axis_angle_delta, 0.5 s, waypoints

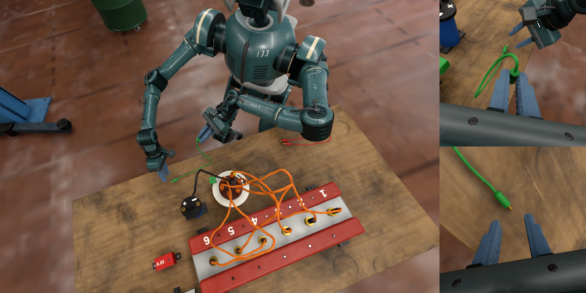R 634 -141 844, 36 34 -87, 80 37 47, 32. L 452 -40 977, 74 -37 -56, -44 -90 0, 10. Base. Camera 731 259 1711, -35 -26 -90, -48 87 -7

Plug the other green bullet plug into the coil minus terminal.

right position: 0.1 1.8 0.5; rotation: -0.70 -0.20 0.69 34.6
left position: 0.0 0.0 0.0; gripper: 0.0
base: 0.0 0.0 0.0
